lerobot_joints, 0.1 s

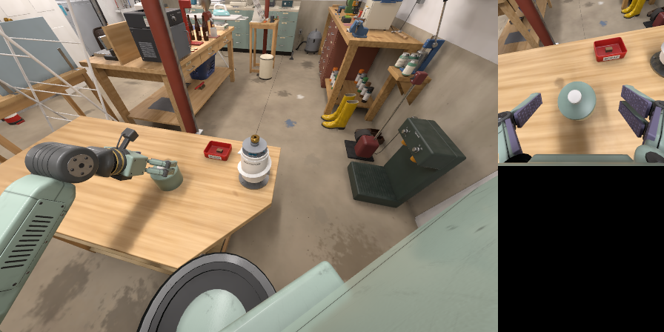R joints -88 83 72 127 86 64 10, 697 65 148, 55 -43 -72, -71 -69 -14, 120. Torso joints 580. Base. Camera 226 -36 547, 59 -30 -75, -45 -89 0
{"j1.pos": -87.6, "j2.pos": 83.0, "j3.pos": 71.9, "j4.pos": 126.8, "j5.pos": 85.6, "j6.pos": 64.4, "j7.pos": 10.0, "grip.pos": 100, "t1.pos": 580.4, "forward.pos": 0.0, "left.pos": 0.0, "turn_left.pos": 0.0}

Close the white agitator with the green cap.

{"j1.pos": -89.7, "j2.pos": 80.4, "j3.pos": 73.0, "j4.pos": 126.0, "j5.pos": 86.2, "j6.pos": 62.4, "j7.pos": 3.7, "grip.pos": 100, "t1.pos": 580.5, "forward.pos": 0.0, "left.pos": -0.1, "turn_left.pos": 0.0}
